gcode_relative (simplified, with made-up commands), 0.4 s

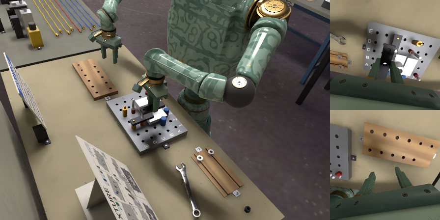R 305 -323 998, 1 0 -100, 26 -97 1, 56. L 367 60 1010, -1 1 -100, -18 -98 -1, 27. Base. Camera 871 563 1681, -54 -47 -69, -72 68 10

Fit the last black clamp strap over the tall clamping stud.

T2 G91 G1 X12.7 Y-92.2 Z-4.9 A0.0 B0.0 C0.0 S16.4
